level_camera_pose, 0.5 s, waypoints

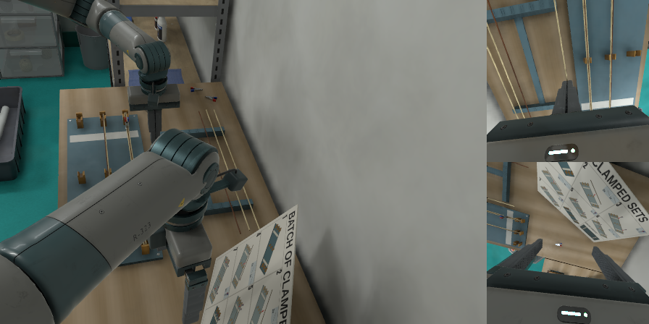R -25 615 357, 0 100 0, 41 0 -91, 128. L -143 808 908, 1 100 0, -96 1 -28, 1. Base. Camera 917, 9 69 72, 99 -14 0
R494654339500600500541500409128 L464702477501600500404501472001 B500500500

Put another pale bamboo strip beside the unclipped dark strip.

L433708467500600500404500472000
